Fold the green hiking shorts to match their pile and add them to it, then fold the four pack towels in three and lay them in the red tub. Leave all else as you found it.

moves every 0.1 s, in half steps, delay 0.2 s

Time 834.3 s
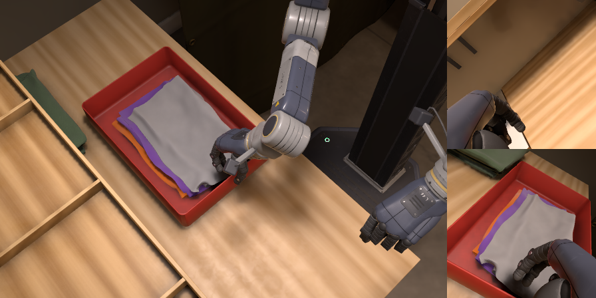C562 R494747367492597479433511574033t515523625i523571625m506571625r490540566l479539559e536706432 L559709321491599495585510552024t515481624i516426626m506457575r490460566l479460559e620708385

R499538503
R499534503
R501520504
hold
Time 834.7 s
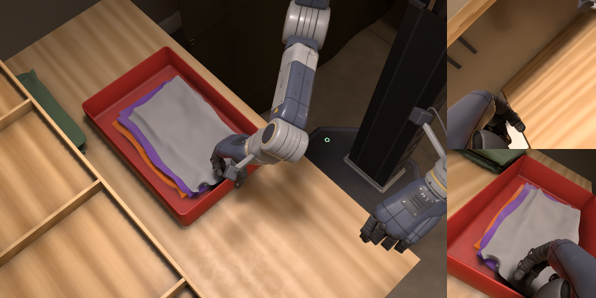C562 R494754367492597479433510574033t515523625i523571625m506571625r490540566l479539559e536706433 L559709321491599495585510552024t515481624i516426626m506457575r490460566l479460559e620708385

R501500502
hold
R501498502500502500500t500505500i500497500m500495500
Rt500506500i500496500
Ri500496500m500494500
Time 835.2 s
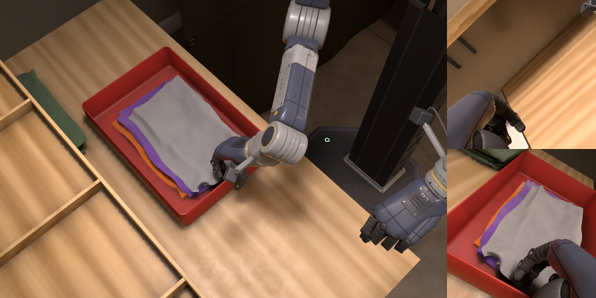C562 R494755367492597479433510574032t515523625i523570625m506570626r490540566l479539559e536706433 L559709321491599495584510552024t515481624i516426626m506457575r490460566l479460559e620708385

Rt500505500i500496500m500494500
Rt500504500i500496500m500494500
Rt500504500i500496500m500494500
Rt499505500i500496500m500494500
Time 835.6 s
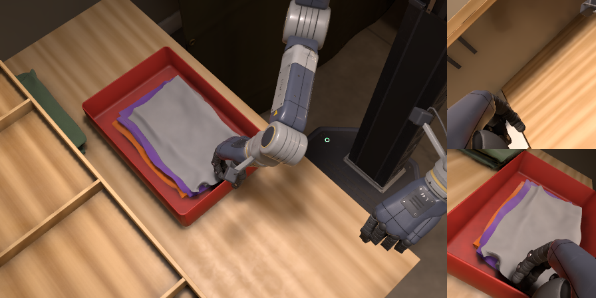C562 R494755367492597479434510574018t516530625i523565625m506562626r490540566l479539559e536706433 L559709321491599495584510552024t515481624i516426626m506457575r490460566l479460559e620708385

Rt499505500i500496500m500494500
Rt500505500i500496500m500494500
Rt500505499i500496500m500494499
Rt500505499i500496500
